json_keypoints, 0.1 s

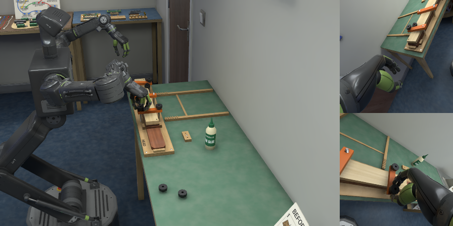R 405 -163 101, 0 -1 -100, 94 -35 0, 30, tips 14 24 124, 24 69 126, 7 69 125, -10 41 59, -22 40 54. L 370 439 152, 0 0 -100, -82 57 0, 26, tips 15 -26 124, 24 -67 126, 6 -67 126, -10 -40 66, -21 -39 59. Base. Camera 234 -1685 916, 17 86 -48, 98 -20 0
{"right": {"points": [404.3, -162.0, 221.2, 381.1, -154.0, 101.1, 428.1, -171.5, 101.3], "thumb": [13.8, 24.0, 124.5], "index": [24.4, 69.0, 125.7], "middle": [6.5, 69.1, 125.0], "ring": [-9.7, 40.6, 59.0], "little": [-22.0, 40.2, 53.7]}, "left": {"points": [370.4, 439.2, 271.7, 351.6, 452.3, 151.7, 389.2, 425.9, 151.7], "thumb": [14.5, -26.2, 124.0], "index": [23.8, -67.2, 125.6], "middle": [5.9, -67.3, 125.7], "ring": [-9.7, -40.4, 65.9], "little": [-20.9, -39.4, 59.4]}, "base": [0.0, 0.0, 0.000]}

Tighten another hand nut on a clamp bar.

{"right": {"points": [404.3, -161.9, 221.2, 389.7, -157.0, 101.1, 419.5, -168.1, 101.3], "thumb": [15.8, 36.0, 121.5], "index": [23.4, 64.0, 123.7], "middle": [6.5, 65.1, 123.0], "ring": [-9.7, 40.6, 64.0], "little": [-21.0, 39.2, 57.7]}, "left": {"points": [370.4, 439.3, 271.7, 351.3, 452.5, 151.7, 389.5, 425.8, 151.7], "thumb": [14.7, -26.1, 124.1], "middle": [5.9, -68.0, 125.6], "ring": [-9.7, -40.6, 65.9], "little": [-21.4, -39.4, 58.9]}, "base": [-0.1, 0.1, 0.000]}
